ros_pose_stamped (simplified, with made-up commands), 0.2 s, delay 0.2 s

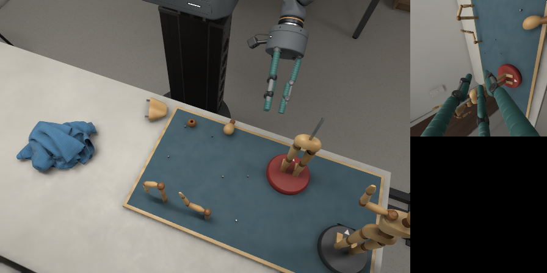R 302 382 230, 85 11 -51, -38 -54 -75, 35. Base. Camera 800 379 891, -46 -17 -87, -36 93 1
pose: {position: {x: 0.3021, y: 0.3817, z: 0.2301}, orientation: {x: -0.776, y: 0.393, z: -0.407, w: 0.279}}
gripper: {position: 0.0347}
base: {forward: 0.0000, left: 0.0000, turn_left: 0.000}

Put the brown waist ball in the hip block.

pose: {position: {x: 0.2963, y: 0.3115, z: 0.1958}, orientation: {x: -0.753, y: 0.585, z: -0.249, w: 0.172}}
gripper: {position: 0.0390}
